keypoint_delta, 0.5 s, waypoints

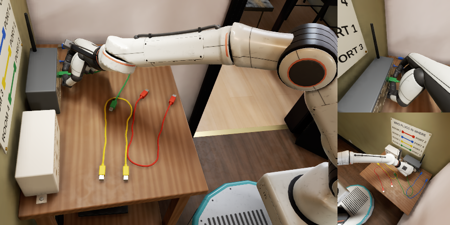R -222 671 664, -55 83 -9, -17 -1 99, 6, tips 25 47 154, 26 84 156, 9 64 89, -15 61 80, -31 60 73. Base. Camera 717, 12 76 64, 99 -16 0

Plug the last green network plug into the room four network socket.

R505489499500499495497498509t500495501i499507500m500498509r500498506l501497509 B500500500
